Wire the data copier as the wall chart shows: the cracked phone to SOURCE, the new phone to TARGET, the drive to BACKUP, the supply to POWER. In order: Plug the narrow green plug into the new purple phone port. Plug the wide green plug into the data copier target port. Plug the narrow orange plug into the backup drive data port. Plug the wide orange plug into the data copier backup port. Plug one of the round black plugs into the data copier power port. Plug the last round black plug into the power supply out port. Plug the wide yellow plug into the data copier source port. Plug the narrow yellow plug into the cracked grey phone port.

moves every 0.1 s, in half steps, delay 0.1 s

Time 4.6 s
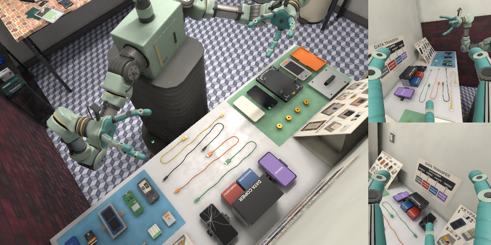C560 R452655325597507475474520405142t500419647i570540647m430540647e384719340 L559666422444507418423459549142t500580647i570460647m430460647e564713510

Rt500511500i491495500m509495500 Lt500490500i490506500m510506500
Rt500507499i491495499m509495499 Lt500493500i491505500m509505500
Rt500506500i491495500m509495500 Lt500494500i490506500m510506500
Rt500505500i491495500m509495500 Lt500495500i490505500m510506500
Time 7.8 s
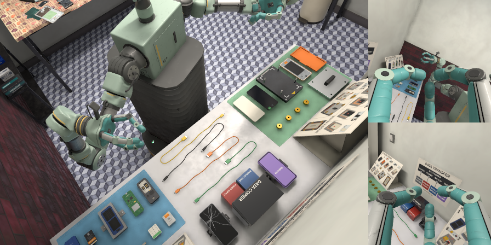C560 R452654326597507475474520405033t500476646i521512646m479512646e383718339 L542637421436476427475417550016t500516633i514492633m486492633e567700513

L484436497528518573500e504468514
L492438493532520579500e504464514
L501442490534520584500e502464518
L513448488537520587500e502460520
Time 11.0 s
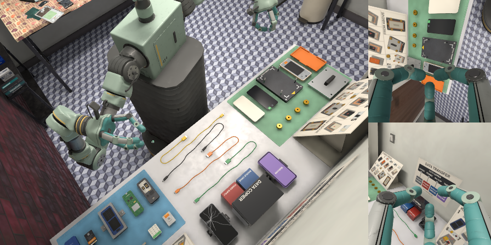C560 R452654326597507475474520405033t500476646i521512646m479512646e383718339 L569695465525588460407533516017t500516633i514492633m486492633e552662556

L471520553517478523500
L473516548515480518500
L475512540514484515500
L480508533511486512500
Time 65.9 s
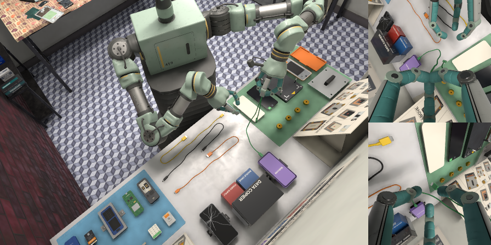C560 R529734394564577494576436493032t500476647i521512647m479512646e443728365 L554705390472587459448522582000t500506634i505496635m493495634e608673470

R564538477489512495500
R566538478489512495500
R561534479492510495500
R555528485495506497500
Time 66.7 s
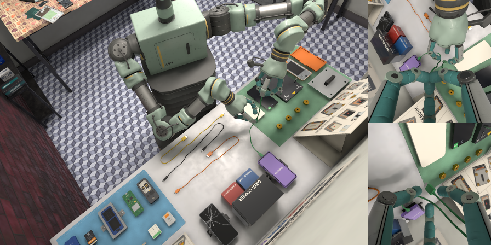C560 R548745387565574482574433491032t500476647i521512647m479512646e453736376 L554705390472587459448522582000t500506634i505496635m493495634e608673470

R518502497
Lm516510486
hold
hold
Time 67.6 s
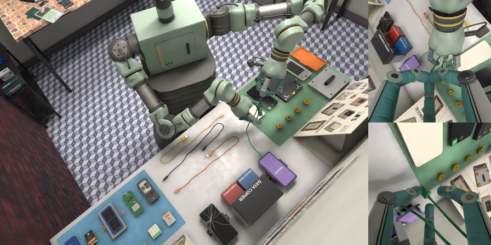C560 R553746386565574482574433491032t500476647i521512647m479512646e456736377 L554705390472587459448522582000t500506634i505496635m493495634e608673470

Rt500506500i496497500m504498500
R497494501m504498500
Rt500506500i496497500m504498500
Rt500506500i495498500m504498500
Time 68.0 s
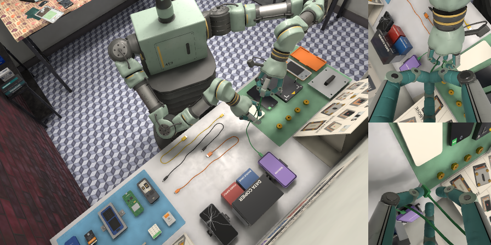C560 R553745386565574482574433491024t500481647i518510647m482510647e456735377 L554705390472587459448522582000t500506634i505496635m493495634e608673470

Rt500506500i495498500m504498500
Rt500506500i495498500m504498500
Rt500506500i495497500m504498500
Rt500506500i496497500m504498500
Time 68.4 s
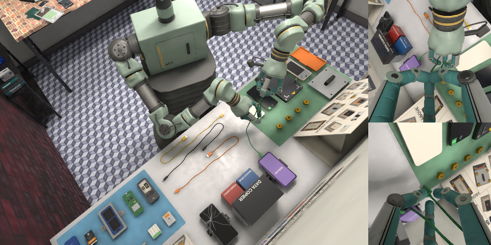C560 R553745386565574482574433491013t500488647i513508647m486508647e456735377 L554705390472587459448522582000t500506634i505496635m493495634e608673470

Rt500506500i495497500m504497500
Rt500506500i495497500m504497500
Rt500506500i495497500m505497500
Rt500506499i494497499m505497499
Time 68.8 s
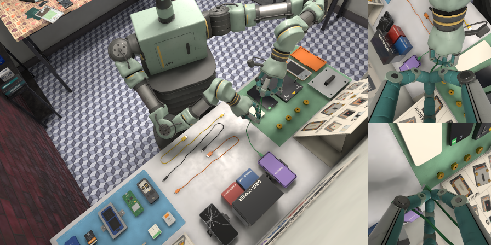C560 R553745386565574482574433491002t500494647i508505647m490505647e456735377 L554705390472587459448522582000t500506634i505496635m493495634e608673470

Ri493496498m506497499
Ri492495498m507496499
hold
Rm508495498
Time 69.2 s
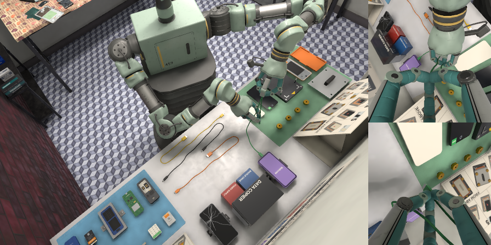C560 R553745386565574482574433491000t500495649i507505649m492505649e456735377 L554705390472587459448522582000t500506634i505496635m493495634e608673470

Rt500512494i486491491m513492492
Rt500519489i478487484m521488485
Rt500524485i471483477m528484478
Rt500520488i476486482m523487483
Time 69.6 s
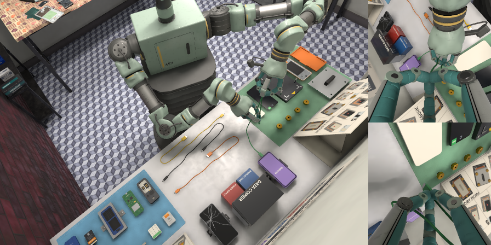C560 R553745386565574482574433491000t500495649i506504649m493504649e456735377 L554705390472587459448522582000t500506634i505496635m493495634e608673470

Rt500515492i482488488m517490489
Rt500514492i483489488m516490489
Rt500510495i488492493m511493494
hold
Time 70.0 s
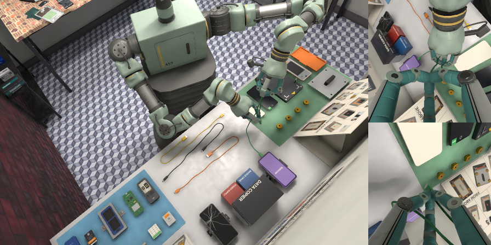C560 R553745386565574482574433491000t500496649i505505649m494504649e456735377 L554705390472587459448522582000t500506634i505496635m493495634e608673470

Rm511493493
hold
Ri488491492
hold
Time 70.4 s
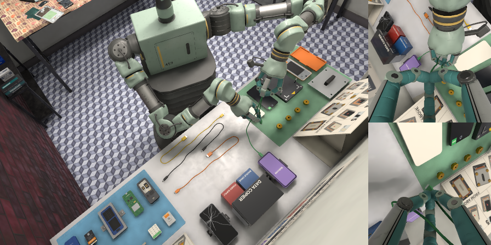C560 R553745386565574482574433491000t500495649i506505649m493505649e456735377 L554705390472587459448522582000t500506634i505496635m493495634e608673470

hold
hold
hold
hold
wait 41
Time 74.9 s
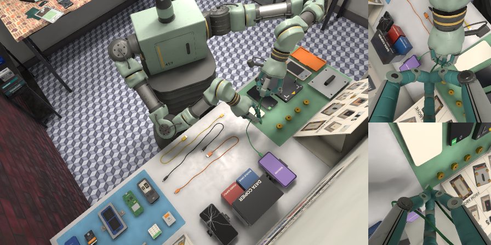C560 R553745386565574482574433491000t500495649i506505649m493505649e456735377 L554705390472587459448522582000t500506634i505496635m493495634e608673470

hold
hold
Rt500512494i487491491m512492492
Ri485490490m514491491
Rt500513493i484489490m515490491
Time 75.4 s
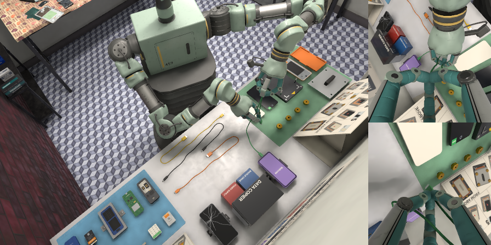C560 R553745386565574482574433491000t500495649i506505649m493505649e456735377 L554705390472587459448522582000t500506634i505496635m493495634e608673470

Rt500514492i483489489m516490490
Rt500515492i482488488m517489489
Rt500516491i481487487m518489488
Rt500516491i480487486m519488487
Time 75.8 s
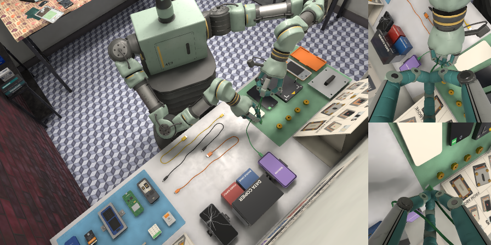C560 R553745386565574482574433491000t500496648i505505649m494505649e456735377 L554705390472587459448522582000t500506634i505496635m493495634e608673470

Rt500517490i479486485m520487486
Rt500518489i478486484m520487485
Rt500519489i477485483m521486484
Rt500520488i476484482m522486483
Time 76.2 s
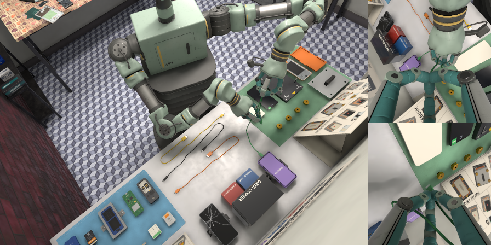C560 R553745386565574482574433491000t500496648i505505649m494505649e456735377 L554705390472587459448522582000t500506634i505496635m493495634e608673470

Ri476484481m523485482
Rt500521487i475483480m524485481
Rt500522486i474483479m525484480
Ri473482478m526484479
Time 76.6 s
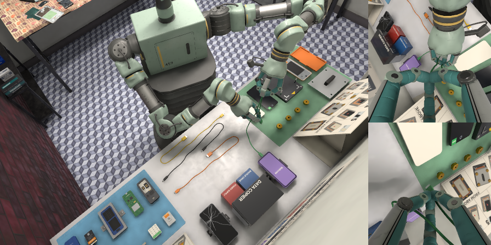C560 R553745386565574482574433491000t500496648i505505649m494505648e456735377 L554705390472587459448522582000t500506634i505496635m493495634e608673470

hold
R497496501497498501500 Lt500487490m517511485
R494496498486490503500 L496498500t500486489i484510484m518511484
R490496496475482506500 L492500497
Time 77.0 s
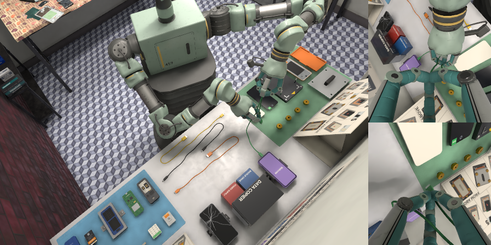C560 R553745386565574482574433492000t500496648i505505649m494505648e456735377 L554705390472587459448522582000t500506634i505496635m493495634e608673470

R485494493466476509500 L488504493
R480494487463474510500 L485506490
R474492481463474510500 L482508487
R467492477465474511500e476484475 L479512484t500487489m517511484
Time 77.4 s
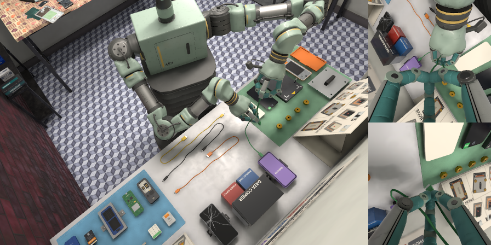C560 R550745384564573476577438516000t500496648i505505649m494505648e455732374 L552707388472587459448522582000t500506634i505496635m493495634e608673468

R462492474464474512500 L476514482t500495494i493505490m509506490
R457492470464474512500 L474514481t500509499i507497496m495498496
R453490466465476514500 L473514478t500517499i516492498m487493498
R451490462465476514500 L473514478t500519501i515492500m485492500
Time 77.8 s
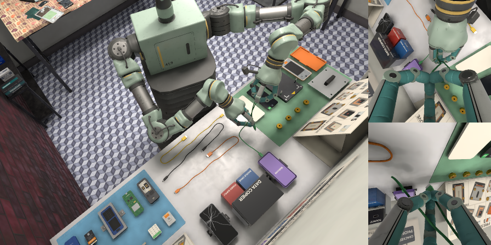C560 R544744379564571470576450542000t500496648i505505649m494505648e449729369 L549709384472587459448522583002t500509632i507496632m492495631e608673463

R447490460464476515500 L473516478t500513501m488493502
R444490457464476515500 L475514479t500505500m495497501
R442490454466476516500 L474514481t500500499
R441490451466476516500 L476512482
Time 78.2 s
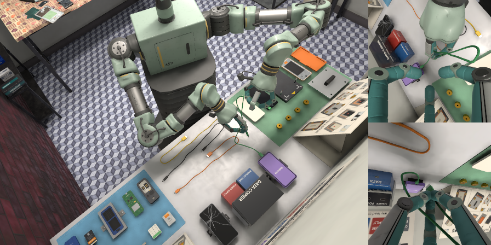C560 R535742371562570464572468562000t500496648i505505649m494505648e441724362 L545713380472587459448522583033t500525633i520488633m479488632e607673457

R442492446466476516500 L479510484t500499500
R444492443466476516500 L484508488
R448494441467476519500 L488504493
R450492437467476519500 L490500496
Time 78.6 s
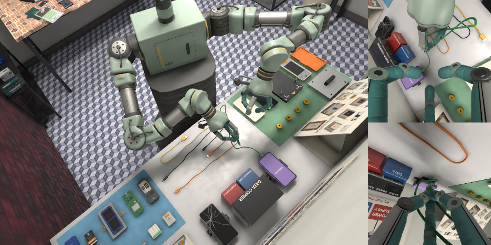C560 R525741361561568459563490577000t500496648i505505649m494505648e429719357 L541715377472587459448522583032t500524633i521488633m479488632e606673452

R452494434467476519500 L494490506
R454496431467476519500 L498480515
R457498430467478519500 L499470521
R461498430467478519500 L499468523
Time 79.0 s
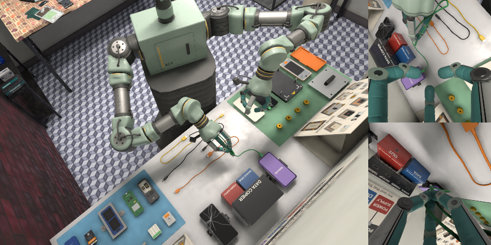C560 R517741348559566454551514585000t500496648i505505649m494505648e418714354 L541713378472587459448522582032t500524633i521488633m479488632e606673452

R465500433466478521500t500520488i476484482m523485483 L501468522
R467502432466478521500t500514492i483488488m516489489 L500472519t500495500i495503500m504502500
R472502432466478521500t500513493i484488489m515490490 L499480513
R475502435467478522500t500515492i481487487m517488488 Lm504502500
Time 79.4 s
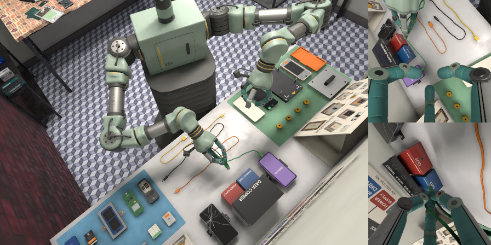C560 R511741335558563448536537585000t500496648i505505649m494505648e409709352 L541709382472587459448522582028t500522633i519489633m480489633e606671455

R480502438468478525500t500517490i479486485m520487486 Lt500496500i496502500m504503500
R484502443468478525500t500519488i477484482m522486483 Lm504502500
R489502446468478525500t500521487i475483480m524484481 Lt500498498i496503497m504502497
R495504452469480523500t500523486i473482478m526483479 Lt500499500i499501500m502501500
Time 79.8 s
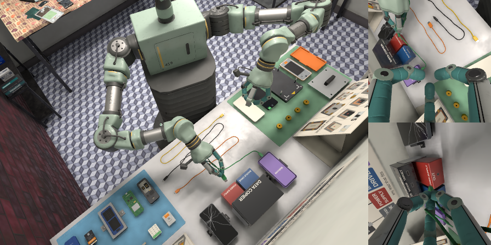C560 R508742324556561444517558580000t500496648i505505649m494505648e405705352 L541708382472587459448522582018t500517633i514492633m485491633e606670455

R499502457468480525500t500522486 Lt500497498i495503497m505503497
R505502465468480525500 Lt500501501i501499501m499499501
R509500470468480525500 Lt500500501m499500501
R515500476470480526500 Lm498499502
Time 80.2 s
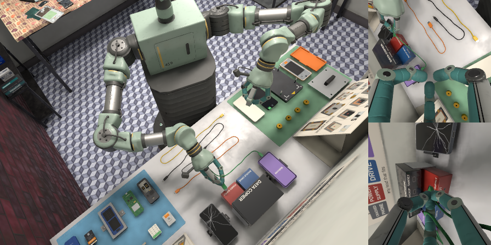C560 R508743316554557439497574567000t500496648i505505649m494505648e406702351 L541708382472587459448522582013t500516632i512493631m488493631e606670455

R516502482470480526500
R516500482470482526500
R513500482472484525500
R512498484476486523500
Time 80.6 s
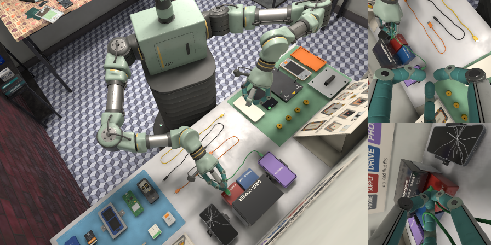C560 R512744312553554435477583550000t500496648i505505649m494505648e410700350 L541708382472587459448522582016t500516633i514492632m486492633e606670455

R507496488
R504496498494496506500
hold
hold
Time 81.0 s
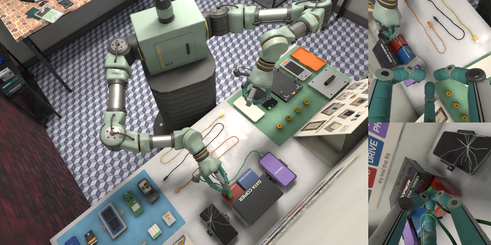C560 R513744310552553433468585542000t500496648i505505649m494505648e414698350 L541708382472587459448522582016t500516633i514492632m486492633e606670455

hold
R497498501
hold
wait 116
R496498502496500500500
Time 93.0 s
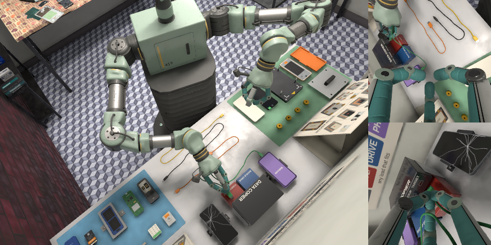C560 R513744310552553433468585542000t500496648i505505649m494505648e414698350 L541708382472587459448522582016t500516633i514492632m486492633e606670455

R498498503485498498500
R497500505472496496500
R498500506462496497500
R497500508457496497500
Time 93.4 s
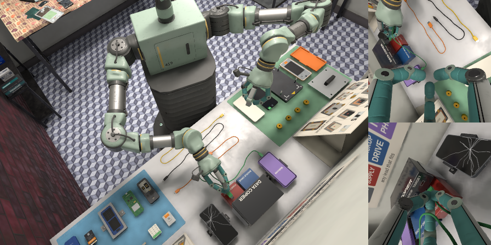C560 R513744310554545428469589532000t500496648i505505649m494505648e413701350 L541708382472587459448522582016t500516633i514492632m486492633e606670455

R499498509457496497500
R497500508460496496500
R498498506472496496500
hold
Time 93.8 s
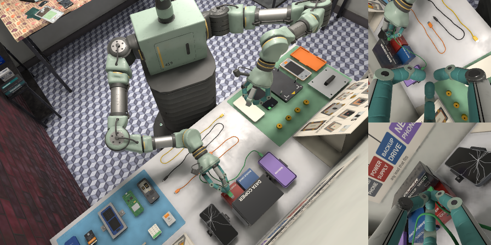C560 R513744311556524421470595508000t500496648i505505649m494505648e413710352 L541708382472587459448522582016t500516633i514492632m486492633e606670455

hold
hold
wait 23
R501498498497502501500
R503498495
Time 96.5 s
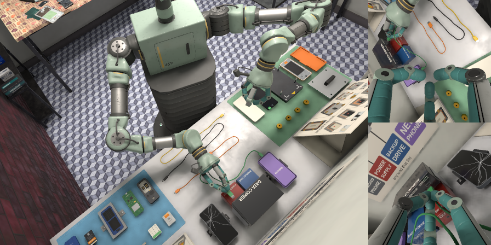C560 R514744311557521421470595504000t500496648i505505649m494505648e412712353 L541708382472587459448522582016t500516633i514492632m486492633e606670455

R504498493494502501500
R504498493
R504498493
R504498493
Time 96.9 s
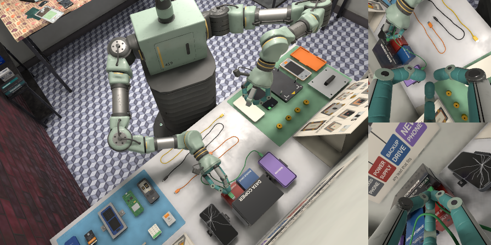C560 R515744309556520419470595502000t500496648i505505649m494505648e414713353 L541708382472587459448522582016t500516633i514492632m486492633e606670455

R503496495
R503496495
R504496493
R505496492
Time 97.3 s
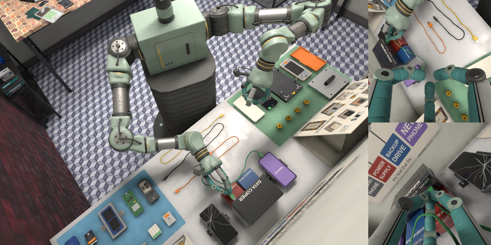C560 R516744309556520419470595502000t500496648i505505649m494505648e415712353 L541708382472587459448522582016t500516633i514492632m486492633e606670455

hold
hold
hold
hold
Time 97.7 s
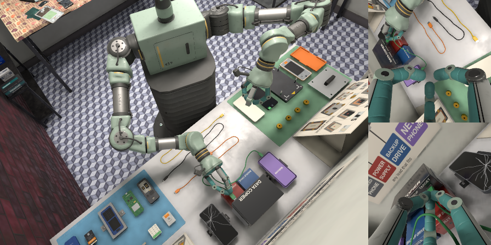C560 R516744308556520419470595502000t500496648i505505649m494505648e416712353 L541708382472587459448522582016t500516633i514492632m486492633e606670455

hold
hold
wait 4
R501496491
R503496488
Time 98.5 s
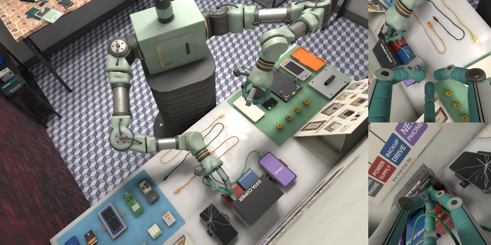C560 R516744308556520420470595502000t500496648i505505649m494505648e416712353 L541708382472587459448522582016t500516633i514492632m486492633e606670455

R506496487
R508496484
R507496481
R507496481
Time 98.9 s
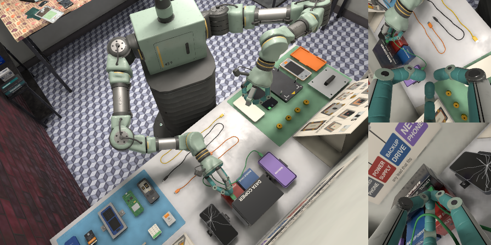C560 R517744308556520420470595502000t500496648i505505649m494505648e416712353 L541708382472587459448522582016t500516633i514492632m486492633e606670455

hold
hold
hold
hold
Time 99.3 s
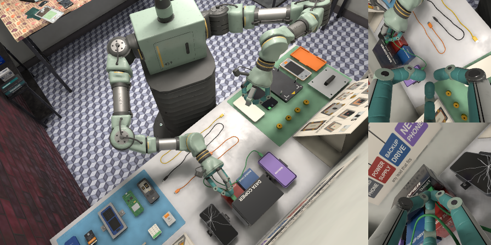C560 R517744307556520420470595503000t500496648i505505649m494505648e417712353 L541708382472587459448522582016t500516633i514492632m486492633e606670455

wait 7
R502498494 L488498485512494496500t500499500
R497498501t500525483i470480473m529482475 L478502472524486492500t500497498i497502498m503502498
Rt500517488i477485481m521486482 L468518461534480488500t500499500i500500501m501500500
R494496501500500500500t500507494i489492491m511492492 L464542460536478485500t500497498i497502498m504502498
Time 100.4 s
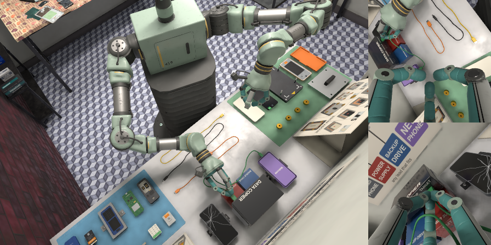C560 R517744307556520419470595502000t500496648i505505649m494505648e417712353 L539709379476591466444516582014t500515632i513493632m487493632e604667449

R493486503509500508500t500491498i506502497m494502498 L463570462534480484500t500500501i500500501m500500501
R492472509518500516500t500498499i501499498m500499499 L463590462531482482500
R490464512527500522500t500491500i509504499m492504499 L468602465527484484500t500501501
R487466518530500524500t500485500i514507500m487508500 L472604470524486484500
